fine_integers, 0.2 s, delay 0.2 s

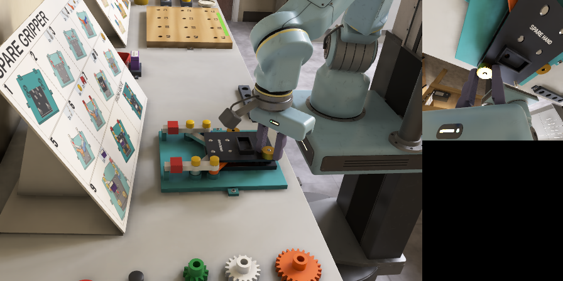R 379 398 898, 1 1 -100, 68 -73 0, 25. Camera 583 1030 1337, -14 -82 -55, -99 12 7
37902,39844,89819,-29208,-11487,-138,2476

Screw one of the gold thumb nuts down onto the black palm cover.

37913,39842,89819,-29220,-11320,-27,3999
